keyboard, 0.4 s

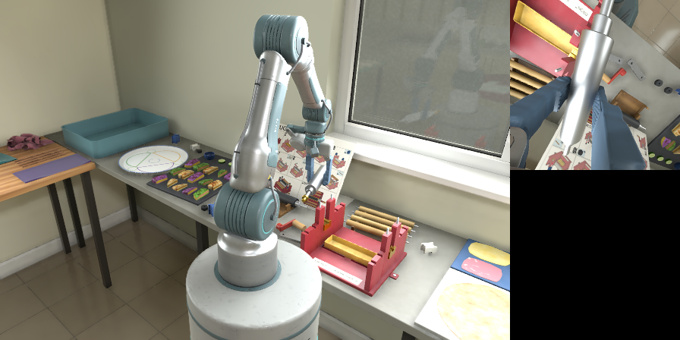R 195 620 1220, 0 100 0, -91 0 41, 39. Base. Camera 838, 0 43 90, 100 0 0

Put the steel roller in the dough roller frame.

> d31 r6 s44 q16 x13
